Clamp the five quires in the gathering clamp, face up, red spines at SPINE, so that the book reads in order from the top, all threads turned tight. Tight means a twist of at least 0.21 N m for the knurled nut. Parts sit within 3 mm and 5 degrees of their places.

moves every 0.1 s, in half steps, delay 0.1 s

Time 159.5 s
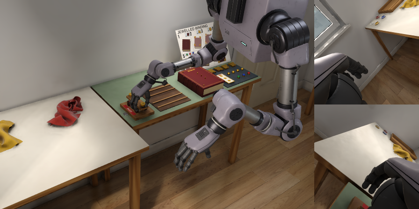C533 R488738610495600496422494438051t517510625i523577625m505576625r489540566l473538559e584671649 L540689463500600500594500535096t515512623i526395624m505394625r484394622l460398603e628678499

R468498512t496510499
R476498525t495507499
R486498532t493502499
R501500534t494498500
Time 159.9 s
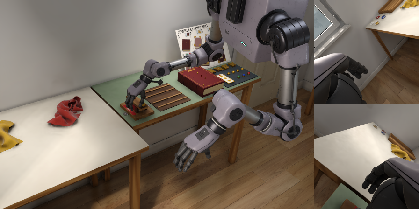C533 R482737613494600496422493438037t516525623i523577625m505576625r489540566l473538559e579671651 L540689463500600500594500535096t515512623i526395624m505394625r484394622l460398603e628678499

R514504529t496495501
R524504518t499493501
R529502510t500491501
R531502501t502491501
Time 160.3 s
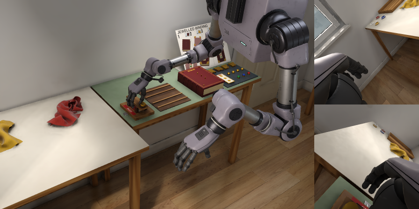C533 R485737617494600496422493438039t511523624i523577625m505576625r489540566l473538559e580668655 L539689463500600500594500535096t515512623i526395624m505394625r484394622l460398603e628678499

R528502490t503492501
R522502478t505495501
R513500473t506498500
R500500471t505502500
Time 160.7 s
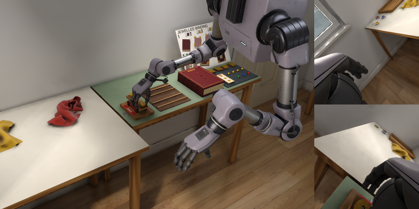C533 R490738615495600496422494438050t513512625i523577625m505576625r489540566l473538559e584668655 L540689463500600500594500535096t515512623i526395624m505394625r484394622l460398603e628678499

R489500473t503504500
R480500479t502505500
R473498489t500506500
R468498501t499508499
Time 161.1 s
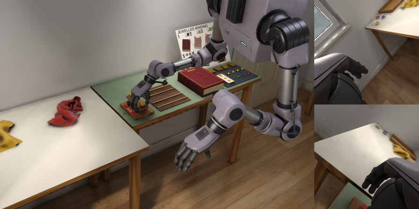C533 R488738610495600496422494438051t518510625i523577625m505576625r489540566l473538559e584671649 L540689463500600500594500535096t515512623i526395624m505394625r484394622l460398603e628678499

R469498511t496509499
R476498525t495508499
R485500533
R501502534t492498500
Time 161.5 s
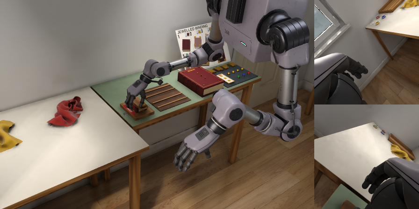C533 R482737613494600496422493438037t519525623i523577625m505576625r489540566l473538559e579671650 L539689463500600500594500535096t515512623i526395624m505394625r484394622l460398603e628678499

R513504531t492494501
R525504524t493492501
R532504514t497489502
R532504502t500489501
